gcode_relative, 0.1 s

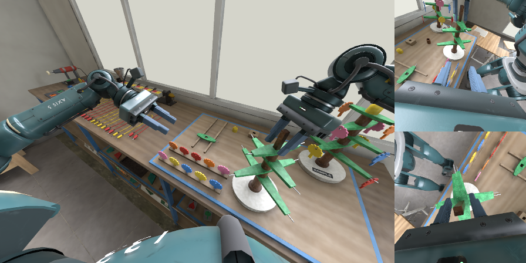R 403 -139 272, -17 36 -92, 91 42 0, 42. L 403 168 291, -7 -87 -48, -100 9 -1, 42. Base. Camera 113 18 526, 75 16 -64, 21 -98 0

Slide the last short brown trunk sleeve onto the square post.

T1 G91 G1 X3.4 Y-7.4 Z12.9
